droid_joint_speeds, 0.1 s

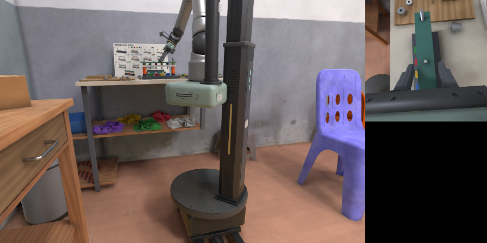R joints 58 24 18 107 34 54 72, 479 -245 924, 39 40 -83, 71 -71 0, 47. Torso joints 421. Base. Camera -402 906 876, 51 -82 -26, -85 -52 -1

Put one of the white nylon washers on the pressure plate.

[-0.08, -0.14, -0.03, -0.20, -0.05, 0.27, 0.24, 0.58, 0.000, 0.000, 0.000, 0.00]
